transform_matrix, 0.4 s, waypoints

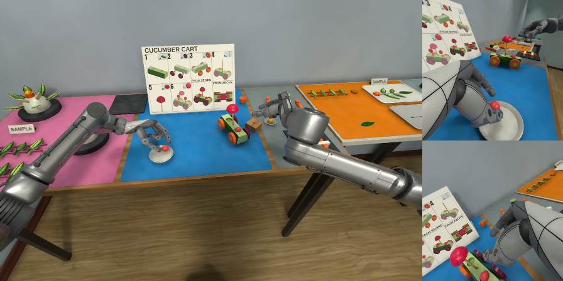R 678 -232 155, 59 59 -54, 70 -71 0, 17, tips 15 27 135, 17 74 136, 7 47 80, -11 44 71. L 653 129 37, -40 -58 -71, -70 70 -17, 17, tips 15 -27 134, 17 -74 136, 7 -47 80, -11 -43 72. Base. Camera 137 -8 556, 71 -7 -70, -9 -100 0
right matrix: 0.387 0.705 0.595 0.678 0.382 -0.709 0.593 -0.232 0.839 -0.002 -0.544 0.155; gripper: 0.017; thumb: 0.015 0.027 0.135; index: 0.017 0.074 0.136; middle: 0.007 0.047 0.080; ring: -0.011 0.044 0.071
left matrix: -0.597 -0.696 -0.398 0.653 -0.428 0.697 -0.576 0.129 0.678 -0.173 -0.714 0.037; gripper: 0.017; thumb: 0.015 -0.027 0.134; index: 0.017 -0.074 0.136; middle: 0.007 -0.047 0.080; ring: -0.011 -0.043 0.072
base: 0.000 0.000 0.000

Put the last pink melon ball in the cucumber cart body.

right matrix: 0.387 0.705 0.595 0.678 0.383 -0.709 0.592 -0.231 0.839 -0.002 -0.544 0.155; thumb: 0.014 0.027 0.135; index: 0.016 0.075 0.136
left matrix: -0.598 -0.696 -0.398 0.651 -0.427 0.696 -0.577 0.127 0.679 -0.175 -0.713 0.025; thumb: 0.014 -0.027 0.134; index: 0.016 -0.074 0.136; middle: 0.007 -0.047 0.081
